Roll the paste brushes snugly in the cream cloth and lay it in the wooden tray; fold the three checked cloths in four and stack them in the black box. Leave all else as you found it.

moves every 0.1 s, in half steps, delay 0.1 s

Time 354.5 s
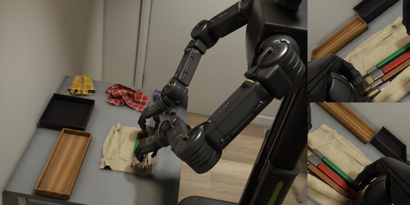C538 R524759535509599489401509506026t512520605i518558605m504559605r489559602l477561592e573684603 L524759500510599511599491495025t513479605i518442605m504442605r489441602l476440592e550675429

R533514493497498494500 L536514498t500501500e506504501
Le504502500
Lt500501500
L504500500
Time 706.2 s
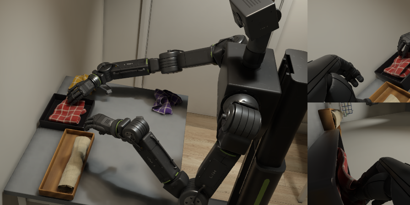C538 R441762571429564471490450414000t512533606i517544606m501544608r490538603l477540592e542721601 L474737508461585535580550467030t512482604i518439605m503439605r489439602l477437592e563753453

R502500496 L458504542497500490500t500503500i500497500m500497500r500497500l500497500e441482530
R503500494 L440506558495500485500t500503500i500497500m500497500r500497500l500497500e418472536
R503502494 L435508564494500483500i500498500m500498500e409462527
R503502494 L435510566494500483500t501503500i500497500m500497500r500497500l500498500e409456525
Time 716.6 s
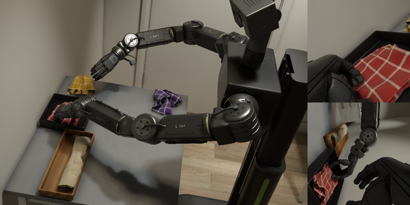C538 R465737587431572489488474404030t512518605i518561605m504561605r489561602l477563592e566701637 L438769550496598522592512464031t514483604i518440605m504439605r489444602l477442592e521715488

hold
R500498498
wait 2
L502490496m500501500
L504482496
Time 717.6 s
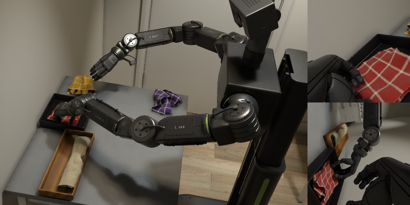C538 R464737587431572489488474404030t512518605i518561605m504561605r489561602l477563592e565702637 L438765549496597522592512464030t513483604i518440605m504440605r489445602l477444592e520715485

L524446476505500509500t500507500i500492500m500492500r500489500l500489500
L533444469505500509500t500502501i500497500m500497500r500493500l500493500
L540442462505500509500t500503501i500495500m500496500r500493500l500493500
L543442456505500511500i500499500m500499500r500497500l500497500
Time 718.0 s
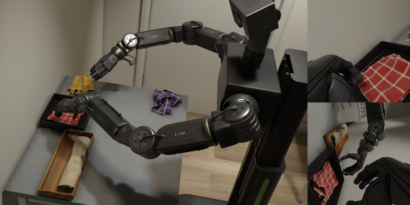C538 R464737587431572489488474404030t512518605i518561605m504561605r489561602l477563592e565702637 L441757546491597524592517464040t513487604i518435605m504434605r489435602l477434592e519718475

L547444452503500512500
L549448449503500514500t500499500i500501500m500501500r500501500l500501500
L554452443503500514500
L558454437503500514500t500497500i500502500m500502500r500502500l500502500
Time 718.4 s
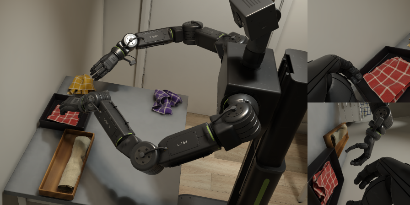C538 R464737587431572489488474404030t512518605i518561605m504561605r489561602l477563592e565702637 L447750540486596525591523465042t513488605i518434605m504433605r489433602l477431592e521721461

L563454428502498516500t500494499i500503500
L568456422500498516500t500498500i500502500m500502500r500502500
L573458417500498516500t500496500i500502500r500502500l500502500e542504400
L573460417501500514500t500501500i500501500
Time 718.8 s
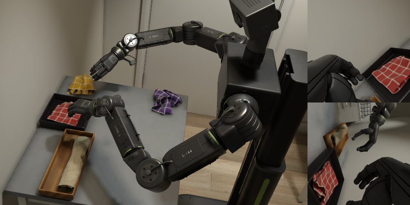C538 R464737587431572489488474404030t512518605i518561605m504561605r489561602l477563592e565702637 L456743530477594526589531466035t513484604i518436605m504436605r489435602l477433592e526724447

L554472437501500510500l500501500
L534484463
hold
L505498494
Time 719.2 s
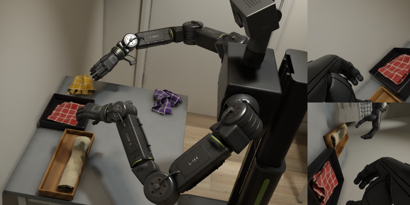C538 R464737587431572489488474404030t512518605i518561605m504561605r489561602l477563592e565702636 L466738519471592527586538466035t513485605i518437605m504436605r489436602l477435592e532724434

hold
hold
R503502508495514493500
R502508520489526485500
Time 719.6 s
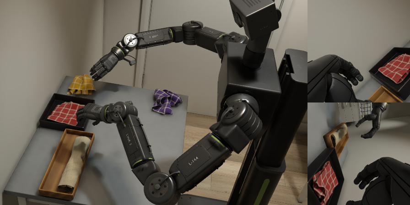C538 R464737587431572489488474404030t512518605i518561605m504561605r489561602l477563592e565702636 L466738519471592527586537466035t513485605i518437605m504436605r489436602l477435592e533724434

R503512530484536480500
R503512534482540478500
R503512534480542476500
R503514534480542476500
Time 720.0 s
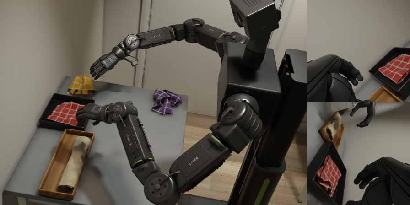C538 R465740592438578495468469411030t512518605i518561605m504561605r489561602l477563592e567699638 L466738519471592527586537466035t513485605i518437605m504436605r489436602l477435592e533724434

R505514535480542476500
R505514535482542476500
R502512536482544476500
R502512538482544476500
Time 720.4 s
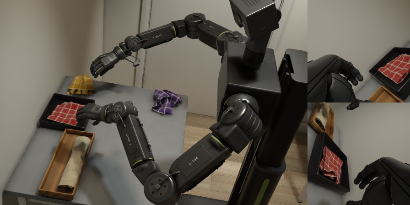C538 R465742598448586500444466424030t512518605i518561605m504561605r489561602l477563592e567694639 L466738519471592527586537466035t513485605i518437605m504436605r489436602l477435592e533724434

R502512536480544476500
R503512534480542478500
R501512528482536480500e504522498
R500510522486532482500e515572493
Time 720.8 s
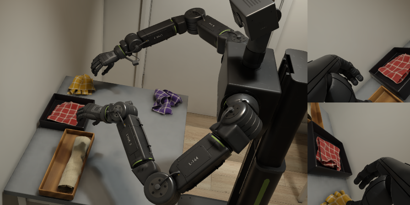C538 R465745604460591501425467443030t512518605i518561605m504561605r489561602l477563592e567689640 L466738519471592527586537466035t513485605i518437605m504436605r489436602l477435592e533724434

R500508520487528485500e522612484
R502508524489528485500e523636470
R505510535488532483500e519650450
R504512541486536482500e509650431
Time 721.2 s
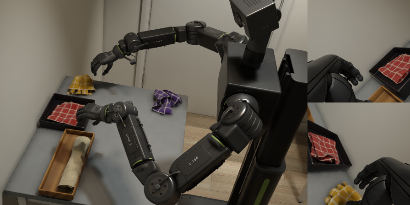C538 R465746606468595500415471457030t512518605i518561605m504561605r489561602l477563592e569702638 L466738519471592527586537466035t513485605i518437605m504436605r489436602l477435592e533724434

R505514547482542480500e497642413
R507518547480544478500e484626400
R507520547480546476500e469604392
R508520539482542476500e462576400
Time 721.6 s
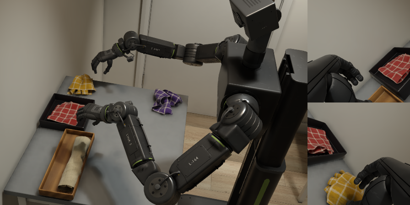C538 R465748613478598496405478478030t512518605i518561605m504561605r489561602l477563592e570724627 L466738519471592527586537466035t513485605i518437605m504436605r489436602l477435592e533724434

R506514525e469546429
R503506510495516491500
hold
hold
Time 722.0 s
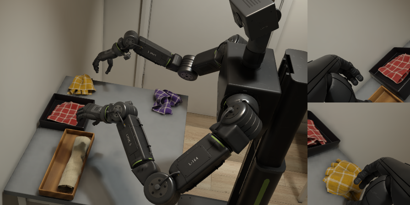C538 R467751617486599492401486495030t512518605i518561605m504561605r489561602l477563592e566734615 L466738519471592527586537466035t513485605i518437605m504436605r489436602l477435592e533724434

R500496498500500500500
hold
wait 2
R501494494500496502500
R496490483499490506500
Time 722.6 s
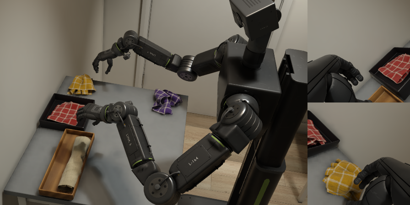C538 R466751617487599492401486495030t512518605i518561605m504561605r489561602l477563592e565734614 L466738519471592527586537466035t513485605i518437605m504436605r489436602l477435592e533724434

R487484467499480512500e494494501
R479476448498470518500e492490503
R475468429496460524500e489486507
R471458413495452532500e487484507
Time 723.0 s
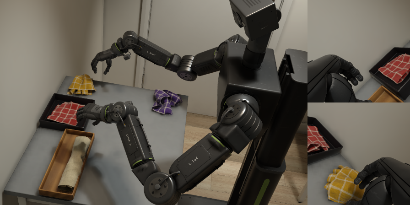C538 R464749613483598491403482486030t512518605i518561605m504561605r489561602l477563592e565734614 L466738519471592527586537466035t513485605i518437605m504436605r489436602l477435592e533724434

R470450399492446539500e485482509
R471440389489442547500e483480510
R473430385485444553500e483478512
R477422387482448557500e483474512
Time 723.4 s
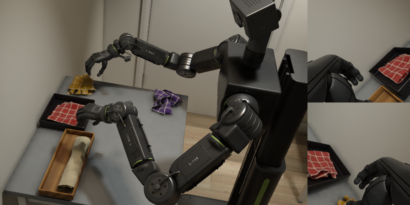C538 R459742598468593481415463462030t512518605i518561605m504561605r489561602l477563592e563731615 L466738519471592527586537466035t513485605i518437605m504436605r489436602l477435592e533724434

R478416393478456560500e481472512
R479414405476466562500e481470514
R477418423474480560500e482470514
R471426445473494554500e482468514
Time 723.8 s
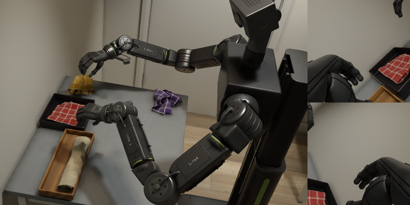C538 R455729580449577462443437448030t512518605i518561605m504561605r489561602l477563592e560727618 L466738519471592527586537466035t513485605i518437605m504436605r489436602l477435592e533724434

R467438473474510544500e482466514
R460454498475524530500e482464516
R453468525478536516500e484460519
R451484547482544502500e486456521
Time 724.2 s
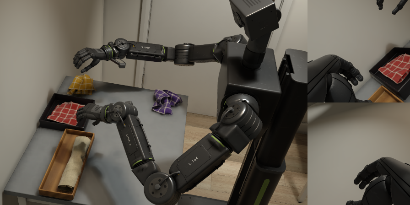C538 R449718573431555453462418458030t512518605i518561605m504561605r489561602l477563592e558721621 L466738519471592527586537466035t513485605i518437605m504436605r489436602l477435592e533724434

R453502568487548487500e488454523
R460526580493550473500
R471546588500548464500e494452523
R485564589503546454500e496450524
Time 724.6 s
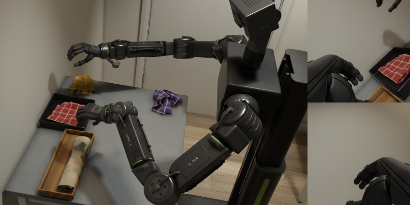C538 R441717582423554466451416476030t512518605i518561605m504561605r489561602l477563592e556714625 L466738519471592527586537466035t513485605i518437605m504436605r489436602l477435592e533724434

R502578585507540446500e498454522
R518588578510532441500e500458520
R531590569510524439500e500460518
R542586560508518439500e502462516
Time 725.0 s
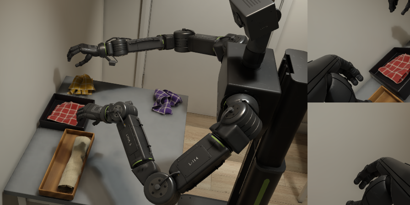C538 R439729597434574485427432488030t512518605i518561605m504561605r489561602l477563592e556707628 L466738519471592527586537466035t513485605i518437605m504436605r489436602l477435592e533724434

R549578549506512442500e501466514
R555568538505508448500
R554558527503504454500
R548546521502500462500
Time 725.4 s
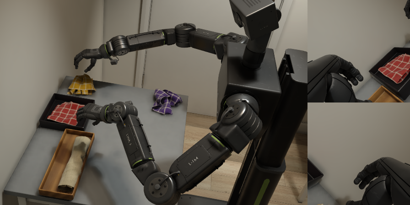C538 R445742606456590492411456492030t512518605i518561605m504561605r489561602l477563592e557702631 L466738519471592527586537466035t513485605i518437605m504436605r489436602l477435592e533724434

R541532514501498470500
R529522509500498478500
R520510504499500486500
hold
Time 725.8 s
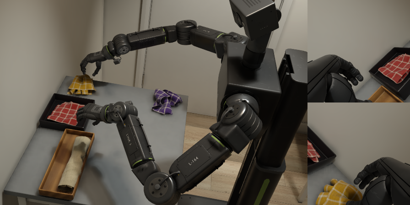C538 R454750609477597493403476492030t512518605i518561605m504561605r489561602l477563592e558699633 L466738519471592527586537466035t513485605i518437605m504436605r489436602l477435592e533724434

hold
hold
hold
R504518498i500499500m500499500r500499500l500499500
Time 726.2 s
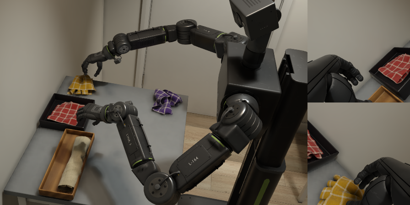C538 R455751610480598493402479492030t512518605i518561605m504561605r489561602l477563592e558699633 L466738519471592527586537466035t513485605i518437605m504436605r489436602l477435592e533724434

R504536500t500501500i500498500
R506548501
R506550501t500502500i500498500m500498500r500498500l500499500
R506548499502498500500t501505499l500498500
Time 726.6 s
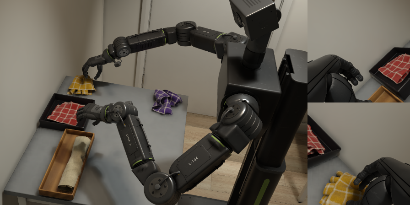C538 R455756610480598493402479492028t512519605i518559605m504560605r489561602l477562592e558701632 L466738519471592527586537466035t513485605i518437605m504436605r489436602l477435592e533724434

R504542498t500501500
R504536498
R504532498e491508491
R502528498t500499500
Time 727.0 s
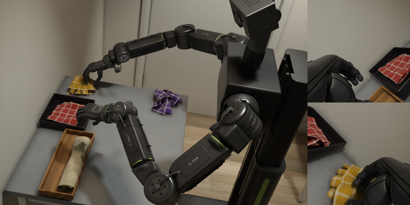C538 R456762610480598493402480492025t512521604i518558605m504558605r489559602l477561592e558704631 L466738519471592527586537466035t513485605i518437605m504436605r489436602l477435592e533724434

R502526498
R500522498
R502520500
R502516498
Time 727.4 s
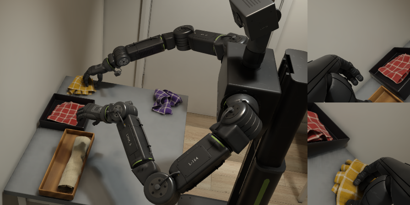C538 R456767610480598494403479491025t512520604i518558605m504558605r489559602l477561592e557705630 L466738519471592527586537466035t513485605i518437605m504436605r489436602l477435592e533724434

R502512498
R500508498
hold
hold
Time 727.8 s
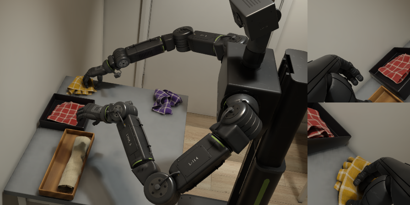C538 R456769610480598494403479491025t512520604i518558605m504558605r489559602l477561592e556706629 L466738519471592527586537466035t513485605i518437605m504436605r489436602l477435592e533724434

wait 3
R502500498
R502502498
R502504498
R502504498
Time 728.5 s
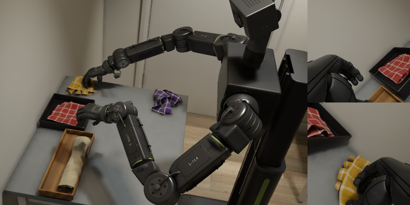C538 R455770610480598494403479491025t512520604i518558605m504558605r489559602l477561592e556706629 L466738519471592527586537466035t513485605i518437605m504436605r489436602l477435592e533724434

hold
R502502498
hold
Rt500504500i500499500m500499500r500495500l500495500
Rt501512497i500495499m500497499r500494500l500494500
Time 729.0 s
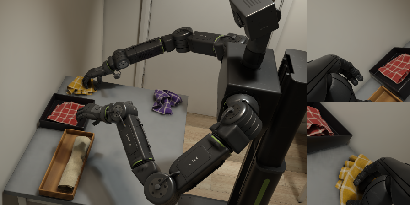C538 R455771610480598494403479491025t512520604i518558605m504558605r489559602l477561592e556707628 L466738519471592527586537466035t513485605i518437605m504436605r489436602l477435592e533724434

R504500498t502519494i500490497m500495498
R506502499t502518493i499490497m500494498r500497500l500497500
Rt501512496r500498500
R506500499t500505499i500496500m500497500r500498500l500498500
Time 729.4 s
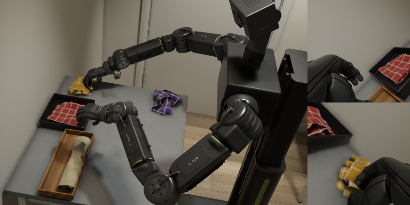C538 R456771610480598494403479491002t514537600i518550603m504553604r489553602l477555592e556707628 L466738519471592527586537466035t513485605i518437605m504436605r489436602l477435592e533724434

R506500499t501505499i500495499m500497500r500498500l500498500
R506502499t501506498i500494499m500497500r500497500l500497500
R506502499t501507497i500493498m500496499r500497500l500497500
R506500499t501508497i500492498m500496499r500497500l500497500
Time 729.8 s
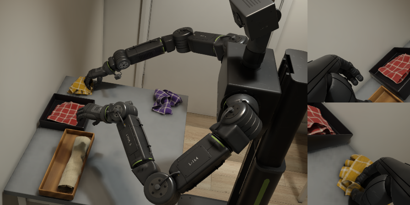C538 R456771610480598494403479492000t514538600i517550604m504551604r489550602l477552592e556707629 L466738519471592527586537466035t513485605i518437605m504436605r489436602l477435592e533724434

R506500499
R506502499m500496499r500498500l500498500
R506504499t501509496i499491497
R506504499m500496499r500498500
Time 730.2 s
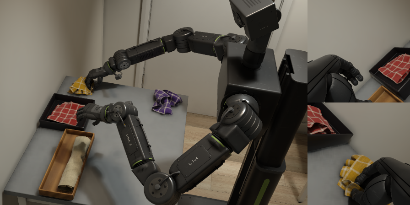C538 R457771610480598494403479491000t514538601i518550605m504550604r489547602l477549592e557707629 L466738519471592527586537466035t513485605i518437605m504436605r489436602l477435592e533724434

R506502499m500496499l500499500
Rt501510496i500490497
hold
Rm500495499l500499500
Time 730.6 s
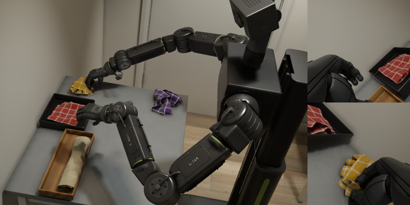C538 R457771610480598494403479491000t514538601i518550605m503549605r489546602l476547592e557707629 L466738519471592527586537466035t513485605i518437605m504436605r489436602l477435592e533724434

Rt501511495m500495498r500499500
Ri499490496
Ri499489496m500495498r500499500l501499500
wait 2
R502496500
R504494500
R504488500
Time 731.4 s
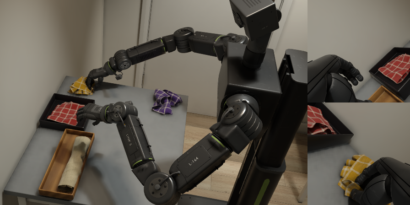C538 R457771610480598494403479491000t514538601i518549605m503548605r489545602l477546592e557707629 L466738519471592527586537466035t513485605i518437605m504436605r489436602l477435592e533724434

R504482500t501512495r500499500
R504476498m501495498
R506472497
R506470497l500499500
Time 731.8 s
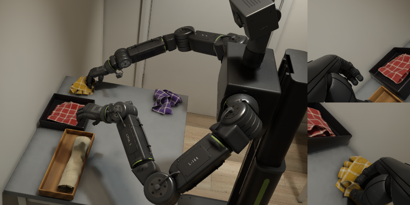C538 R458769610480598494402479492000t514538602i518549605m503548605r489544603l477546592e558706630 L466738519471592527586537466035t513485605i518437605m504436605r489436602l477435592e533724434

R506466497
R508462497
R513458495498502500500
R515454493
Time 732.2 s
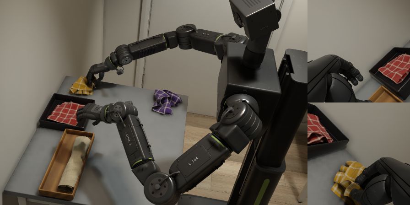C538 R458765610480598494403479492000t514538602i518549605m504548605r489544603l477545592e559704632 L466738519471592527586537466035t513485605i518437605m504436605r489436602l477435592e533724434

R517452494
R517446492
R517446492
R515460493
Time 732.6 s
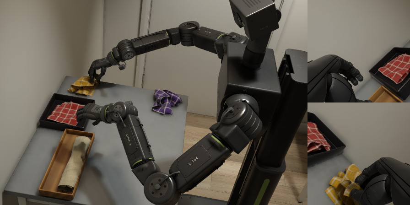C538 R460757609480598493402479493000t514538602i518549605m504548605r489544603l477545592e562702634 L466738519471592527586537466035t513485605i518437605m504436605r489436602l477435592e533724434

R509476495
hold
hold
hold
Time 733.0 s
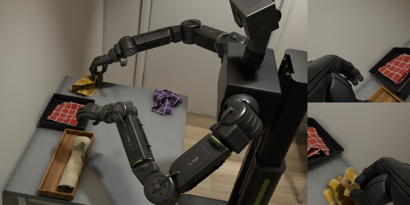C538 R462752608480598493402479493000t514538602i518549605m504548605r489544603l477545592e563700636 L466738519471592527586537466035t513485605i518437605m504436605r489436602l477435592e533724434

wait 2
R511482493
R517466488
R524452482
R526446480
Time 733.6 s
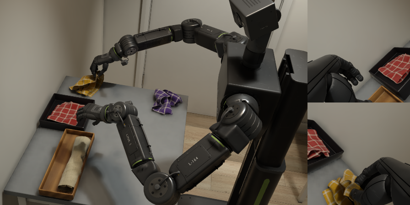C538 R463750607480598493402479493000t514538602i518549605m504548605r489544603l477545592e564699637 L466738519471592527586537466035t513485605i518437605m504436605r489436602l477435592e533724434

R526446478
R524448480
R518462486
hold
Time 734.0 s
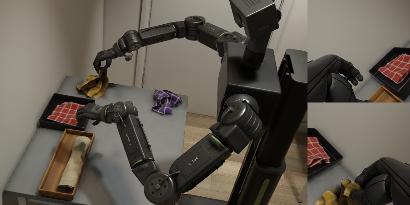C538 R467742605480598493402479493000t514538602i518549605m504548605r489544603l477545592e567697639 L466738519471592527586537466035t513485605i518437605m504436605r489436602l477435592e533724434

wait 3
R502498498
hold
L502498498
R502492498e496488500 L502494498
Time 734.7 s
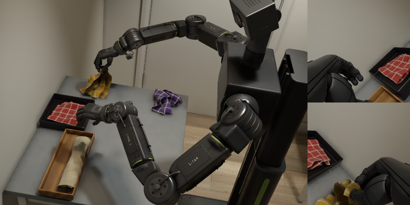C538 R467740604480598493402479493000t514538602i518549605m504548605r489544603l477545592e568696639 L466738519471592527586537466035t513485605i518437605m504436605r489436602l477435592e533724434

R502484498e496478500 L502484498e500486502
R502470498e496468500 L502472498e500472502
R502458498e496458498 L502458498e500460502
R502444498e496450498 L502446498e498448502
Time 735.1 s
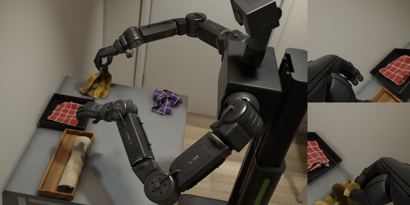C538 R467737604480598493402479493000t514538602i518549605m504548605r489544603l477545592e568693639 L466735519471592527586537466035t513485605i518437605m504436605r489436602l477435592e533723434

R502434498e496442500 L502434498e496440502
R502432498e498440500 L502432498e496440502
R502436498e498442500 L502434498e498442502
R502440498e496444498 L502440498e498442502
